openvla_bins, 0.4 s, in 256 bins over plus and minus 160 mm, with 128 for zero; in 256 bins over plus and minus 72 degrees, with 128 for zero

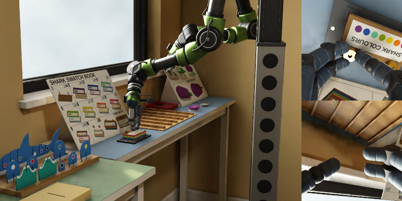R 62 -147 2340, -53 84 10, 21 24 -95, 27, tips 0 -22 129, 12 21 130, -12 22 130. L -71 110 2008, 1 98 18, -22 18 -96, 6, tips 0 13 145, 12 -11 147, -12 -10 147. Base. Camera 1270, 0 -98 -18

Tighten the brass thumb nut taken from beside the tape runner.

128 128 128 128 128 128 55 128 128 128 128 128 128 128 128 128 127 128 128 128 193 140 0 128 128 128 128 128 128 128 128 128 128 128 128
